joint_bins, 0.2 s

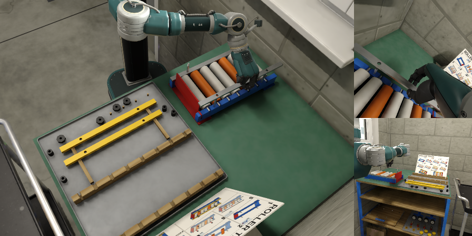R joints 95 -1 -96 76 60 -72 73, 605 191 124, 2 -2 -100, 98 17 2, 13, tips 15 32 124, 24 61 125, 6 60 125, -10 43 56, -22 42 51. Torso joints 636. Base. Camera 1122 -354 1013, -45 25 -86, 40 91 5

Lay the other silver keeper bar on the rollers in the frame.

127 126 128 124 131 126 124 0 128 128 128 128 128 128 128 128 128 128 128 128 128 128 128 128 128 128 128
